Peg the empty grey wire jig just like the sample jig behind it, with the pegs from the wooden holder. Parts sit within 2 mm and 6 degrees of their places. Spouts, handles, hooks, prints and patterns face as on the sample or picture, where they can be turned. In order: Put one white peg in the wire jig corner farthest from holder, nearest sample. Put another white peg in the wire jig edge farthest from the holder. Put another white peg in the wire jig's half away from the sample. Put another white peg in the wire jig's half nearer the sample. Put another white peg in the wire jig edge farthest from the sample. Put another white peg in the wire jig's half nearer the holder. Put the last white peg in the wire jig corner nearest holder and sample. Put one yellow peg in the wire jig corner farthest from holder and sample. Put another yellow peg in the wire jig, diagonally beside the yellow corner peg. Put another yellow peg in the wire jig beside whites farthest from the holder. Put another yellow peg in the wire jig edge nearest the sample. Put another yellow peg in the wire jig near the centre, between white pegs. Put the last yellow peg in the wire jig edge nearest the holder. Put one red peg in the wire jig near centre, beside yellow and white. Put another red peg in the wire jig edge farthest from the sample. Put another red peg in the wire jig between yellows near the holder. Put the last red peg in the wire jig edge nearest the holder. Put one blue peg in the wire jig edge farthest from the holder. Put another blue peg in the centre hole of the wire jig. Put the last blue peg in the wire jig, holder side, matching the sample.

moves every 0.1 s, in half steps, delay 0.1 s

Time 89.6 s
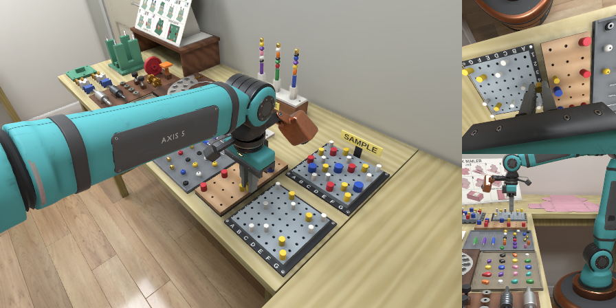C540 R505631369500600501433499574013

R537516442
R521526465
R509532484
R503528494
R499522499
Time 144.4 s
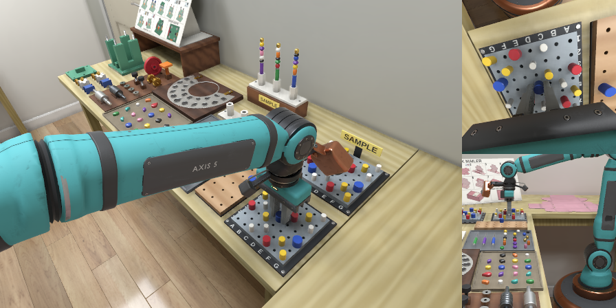C540 R521642357500600500433500574019

hold
R499498499
hold
hold
hold
R499498499500500500511
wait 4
R499490499
R500482500
R500470500
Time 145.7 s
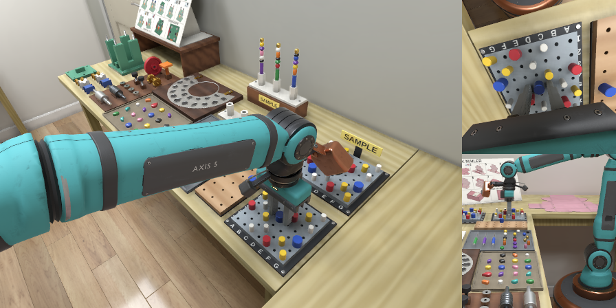C540 R520642357500600500433500574030

R499462501
R493460510
R485464522
R475472545
R465480565
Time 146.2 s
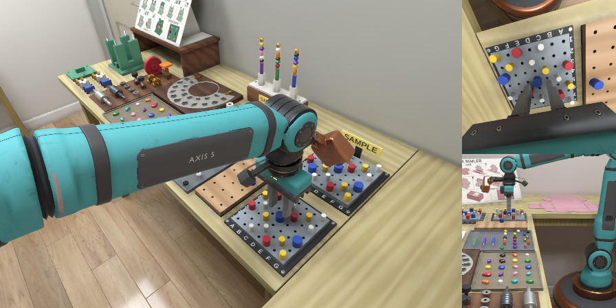C540 R520635358500600500433500574030

R453488584
R448494596
R448496599
R451500593
R461508573
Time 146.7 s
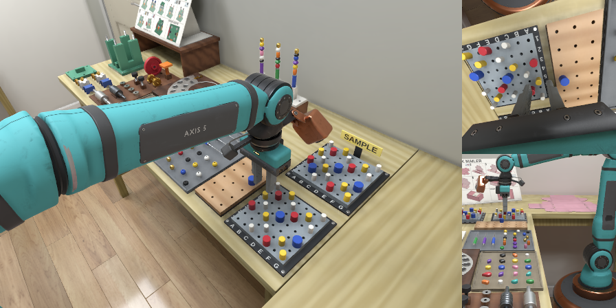C540 R511632375500600500433500574030

R471516552
R484528529
R492534512
R497534503
R499530499
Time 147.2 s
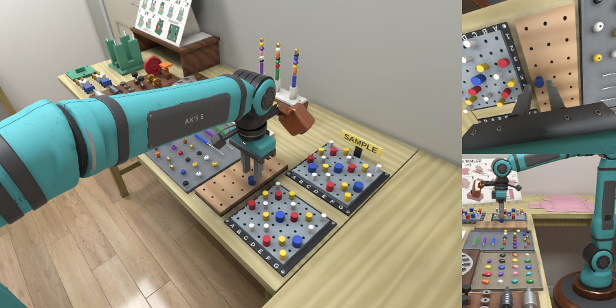C540 R506637386500600500433500574030

R499522499
R499516499
hold
hold
hold
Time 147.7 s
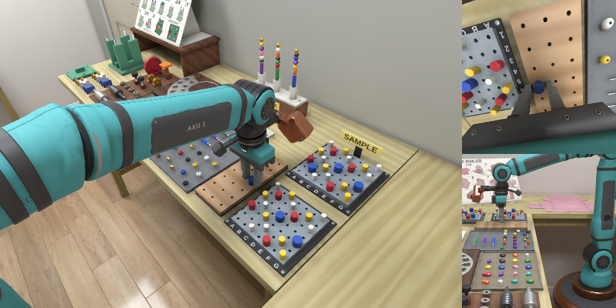C540 R505642387500600500433500574030

R500498497500500500470
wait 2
R499498499
hold
R499492499
R499484499
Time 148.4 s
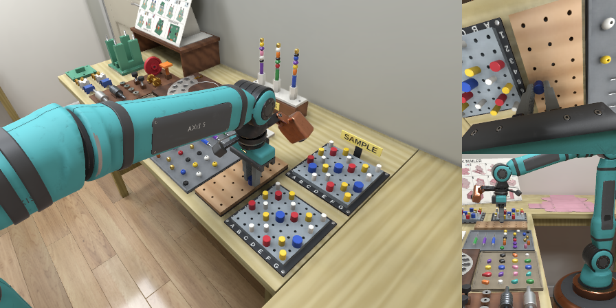C540 R505642386500600500433500574019

R499472499
R499462499
R499456489
R497454476
R498460452
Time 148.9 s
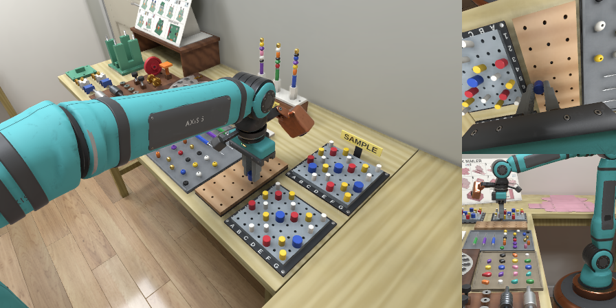C540 R505637386500600500433500574019

R497470432
R496482412
R496490404
R495496401
R496500410
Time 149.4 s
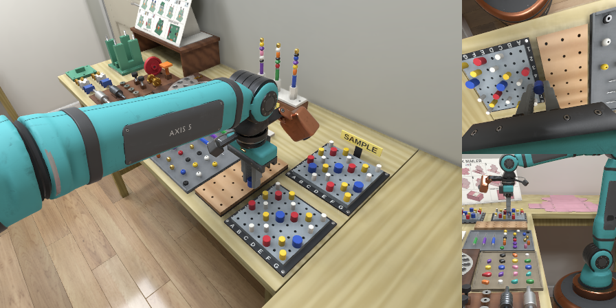C540 R505631373500600500433500574019

R496508427
R497516446
R498526469
R499530486
R498528496
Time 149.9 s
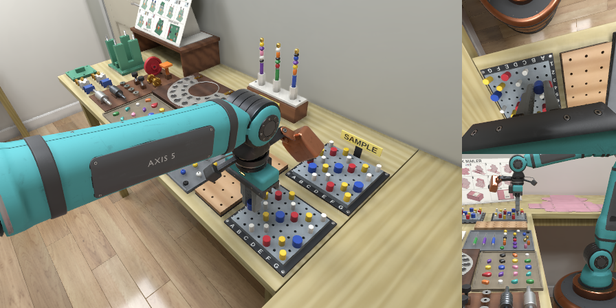C540 R504633358500600500433500574019

R499522499
hold
hold
hold
hold
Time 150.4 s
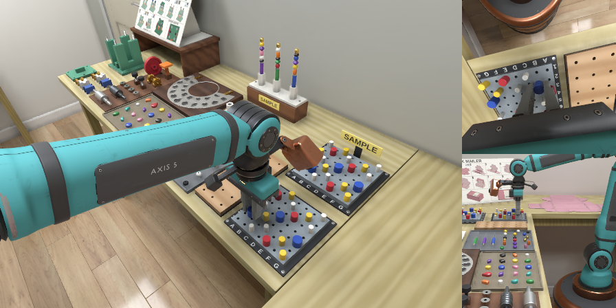C540 R504638358500600500433500574019

R499500499
R499502499
R499504499
R499508499
R499510499
R499512499
R499512499
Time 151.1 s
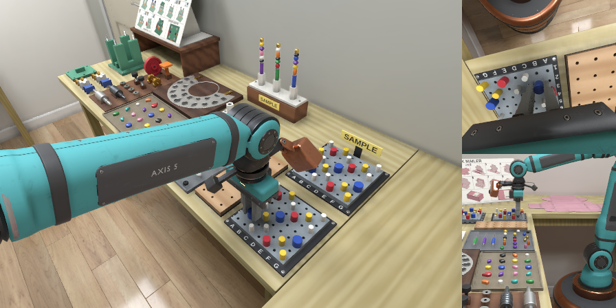C540 R504640358500600500433500574019

R499512499
R499510499
hold
hold
R499500499500500500511
